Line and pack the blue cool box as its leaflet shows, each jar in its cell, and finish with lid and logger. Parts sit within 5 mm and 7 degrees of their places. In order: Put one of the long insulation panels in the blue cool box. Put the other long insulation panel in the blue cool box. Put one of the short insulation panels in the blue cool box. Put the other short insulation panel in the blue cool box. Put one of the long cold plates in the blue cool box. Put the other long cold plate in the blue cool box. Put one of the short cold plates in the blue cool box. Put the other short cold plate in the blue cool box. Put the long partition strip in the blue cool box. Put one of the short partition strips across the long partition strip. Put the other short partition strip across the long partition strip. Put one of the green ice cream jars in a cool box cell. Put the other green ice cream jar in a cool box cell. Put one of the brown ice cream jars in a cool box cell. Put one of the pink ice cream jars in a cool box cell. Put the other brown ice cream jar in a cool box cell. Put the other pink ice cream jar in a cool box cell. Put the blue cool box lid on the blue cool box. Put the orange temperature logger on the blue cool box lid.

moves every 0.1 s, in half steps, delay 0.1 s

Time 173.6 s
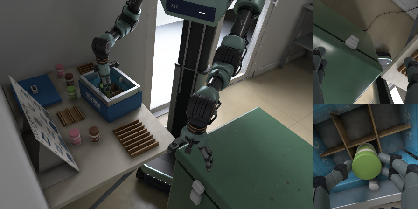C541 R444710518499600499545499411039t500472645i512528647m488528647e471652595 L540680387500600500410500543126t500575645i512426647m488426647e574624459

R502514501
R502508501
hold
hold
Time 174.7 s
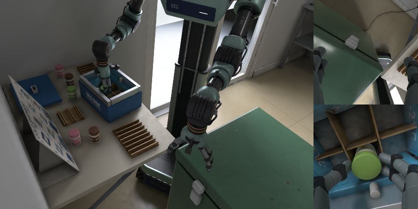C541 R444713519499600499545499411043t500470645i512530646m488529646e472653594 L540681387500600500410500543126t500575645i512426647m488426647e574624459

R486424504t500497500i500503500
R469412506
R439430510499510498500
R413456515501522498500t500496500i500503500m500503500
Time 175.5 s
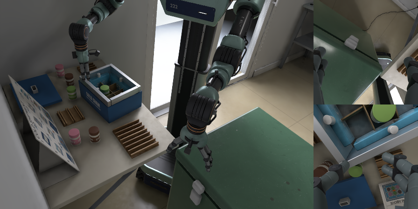C541 R417695522500600499529499404054t500463645i512535646m488535646e442633599 L539680387500600500410500543126t500575645i512426647m488426647e574624459

R411542516500520500500
R426554511501518502500
R456554508501510502500
R483546505
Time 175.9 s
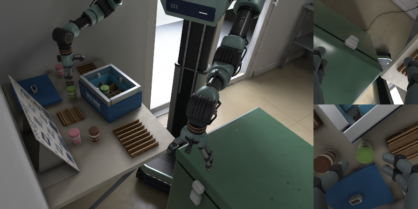C541 R399705524501600500515499401055t500463645i512535646m488536646e440633593 L539680387500600500410500543126t500575645i512426647m488426647e574625459

R499524502501500502500
hold
hold
hold
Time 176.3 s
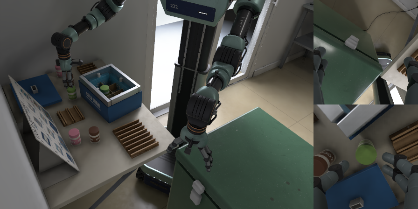C541 R398710525501600500515500401055t500463645i512535646m488536646e442636590 L540681387500600500410500543126t500575645i512426647m488426647e574625459

R502514501
R504532499
R504536499501502502500
R504534501
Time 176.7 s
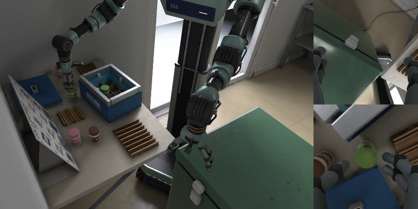C541 R398715524501600500515500401055t500463645i512535646m488536646e443638588 L539680387500600500410500543126t500575645i512426647m488426647e574625459

R502530501
R502526501t500504500i500496500m500496500
R502516501t500505500i500495500m500495500
R502508501
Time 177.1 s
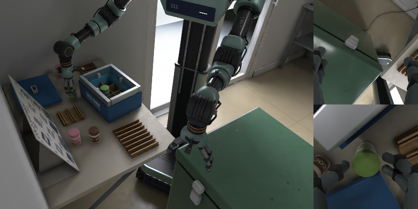C541 R398721524500600500514500401052t500465645i512534646m488535646e446641585 L540680387500600500410500543126t500575645i512426647m488426647e574625459

Rt500505500i500495500m500495500
R502498501t500505500i500495500m500495500
Rt500505500m500495500
Rt500500501i500495500m500495500
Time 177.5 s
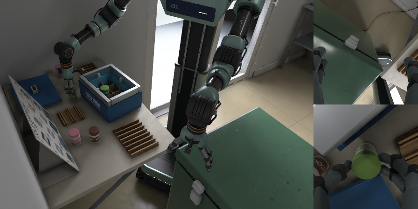C541 R398722524500600500514500401042t500470646i512529647m488529647e447642584 L539681387500600500410500543126t500575645i512426647m488426647e574625459

Rt500503500i500498500m500499500
Rt500508498i500495499m500495499
Rt500514496i500492498m500493498
Rt500514496i500491498m500491498
R502494501t500515496i500489497m500489497
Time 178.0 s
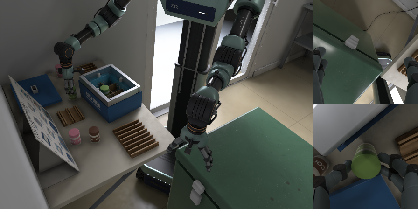C541 R398722524500600500514500401040t500471646i512528647m488528647e447642584 L540681387500600500410500543126t500575645i512426647m488426647e574625459

R502474501t500514496
R502450501
R502424501
R502404501
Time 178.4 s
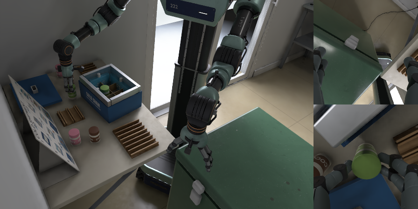C541 R398717524500600500514500401039t500472645i512528647m488528646e445640587 L539681387500600500410500543126t500575645i512426647m488426647e574625459

R502394501
R504392501
R511394503
R524402504499498498500
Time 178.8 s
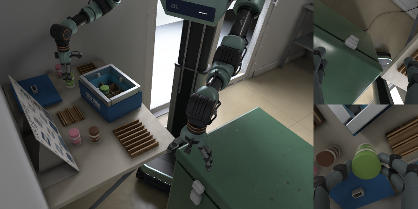C541 R398696524499600500514500401039t500472645i512528647m488528646e436629594 L539680387500600500410500543126t500575645i512426647m488426647e574625459

R551422505499492498500
R581446507500486500500
R600472509500482500500
R608488510499482498500
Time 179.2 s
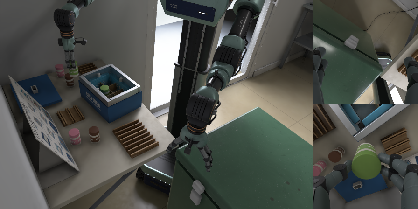C541 R408680525499600500519500402039t500472645i512528647m488528646e428610602 L539681387500600500410500543126t500575645i512426647m488426647e574624459

R606496511499484498500
R604496509500484500500
R602496510500484500500
R606498509499482498500
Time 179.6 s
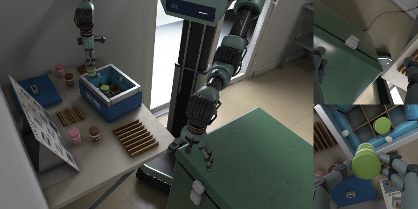C541 R430679527499600500532500405039t500472645i512528647m488528646e428606605 L540681387500600500410500543126t500575645i512426647m488426647e574624459

R600502509499484498500
R591506509500486500500
R570514508500490500500
R545524505502494499500
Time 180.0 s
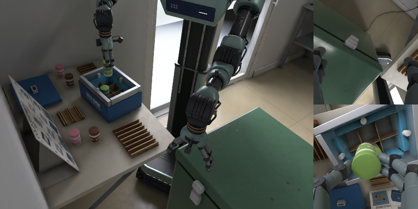C541 R451680529500600500543500410039t500472645i512528647m488528646e444629608 L539680387500600500410500543126t500575645i512426647m488426647e574624459

R521520503502496499500
R507508502
hold
hold
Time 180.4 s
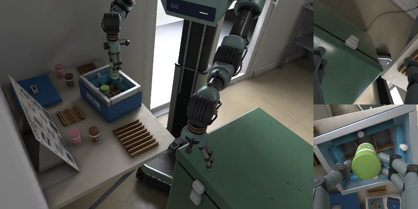C541 R457684529500600500546500411039t500472645i512528647m488528646e458641607 L540681387500600500410500543126t500575645i512426647m488426647e574624459

hold
hold
R504518501
R504540499498500501500
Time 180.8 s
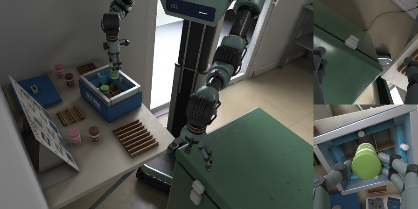C541 R456684529500600500546500411039t500472645i512528647m488528646e458640607 L539680387500600500410500543126t500575645i512426647m488426647e574624459

R502552501
R501558502
R502564501
R502564501
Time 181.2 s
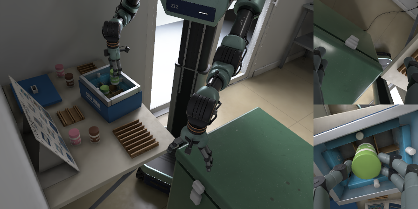C541 R456695529500600500546500411039t500472645i512528647m488528646e468645608 L540681387500600500410500543126t500575645i512426647m488426647e574624459

R502560501
R502554501
R502538501i500488497m500492498
R501524502
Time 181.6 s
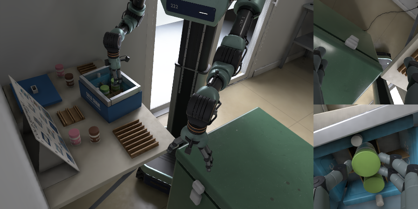C541 R457708529500600500546500411038t500472645i512528647m488526646e478649606 L540681387500600500410500543126t500575645i512426647m488426647e574624459

R501516502
R501514502
R503510503
hold
